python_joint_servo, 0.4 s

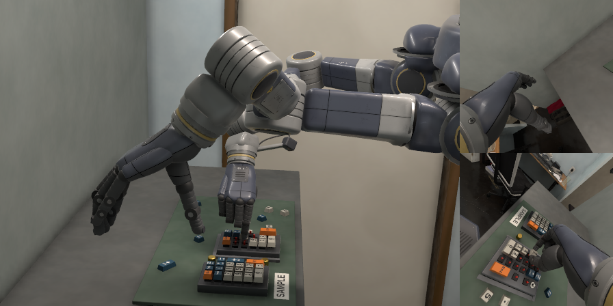R joints 30 85 -104 88 112 -47 -45, 445 -1 65, 0 0 -100, -3 100 0, 3, tips 15 34 124, 15 61 126, 6 44 72, -10 41 64, -22 39 58. L joints 5 96 70 75 -54 -101 -70, 523 481 287, 0 0 -100, -100 0 0, 96, tips 15 12 123, 21 -106 124, 4 -106 125, -13 -107 122, -28 -104 102. Torso joints 582. Base. Camera 344 1189 607, 11 -95 -30, -99 -12 2
right.servo_j([0.522, 1.489, -1.809, 1.544, 1.948, -0.814, -0.789])
right.gripper.move(0.003)
right.move_thumb(0.015, 0.034, 0.124)
right.move_index(0.015, 0.061, 0.126)
right.move_middle(0.006, 0.044, 0.072)
right.move_ring(-0.010, 0.041, 0.064)
right.move_little(-0.022, 0.039, 0.058)
left.servo_j([0.083, 1.680, 1.219, 1.301, -0.934, -1.767, -1.220])
left.gripper.move(0.096)
left.move_thumb(0.015, 0.012, 0.123)
left.move_index(0.021, -0.106, 0.124)
left.move_middle(0.004, -0.106, 0.125)
left.move_ring(-0.013, -0.107, 0.122)
left.move_little(-0.028, -0.104, 0.102)
torso.move(0.582)
base.move(0.000, 0.000, 0.000)

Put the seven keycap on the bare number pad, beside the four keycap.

right.servo_j([0.524, 1.469, -1.821, 1.541, 1.934, -0.803, -0.795])
right.gripper.move(0.000)
right.move_thumb(0.015, 0.038, 0.124)
right.move_index(0.015, 0.059, 0.125)
right.move_little(-0.021, 0.039, 0.058)
